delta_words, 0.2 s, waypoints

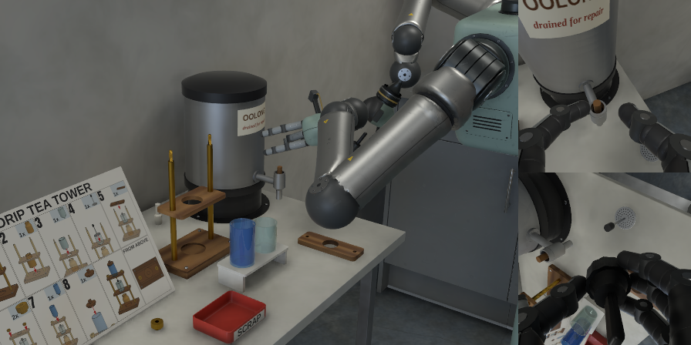R 251 619 1724, -50 86 3, 85 50 -17, 36, tips 0 -24 145, 23 20 146, 0 30 147, -23 16 145. L 106 590 1684, -46 53 72, 87 8 49, 26, tips 0 22 145, 23 -102 129, 0 -21 147, -23 -102 129. Base. Camera 1594, 1 37 93, 100 -1 0

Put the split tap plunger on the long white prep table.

R right 0 close 15t500512496i500495499m500486497r500500500 L left 6 down 20 away 4 tipnear 1 ccw 6 tipright 2 open 1t500500500i500500500r500500500 B500500500
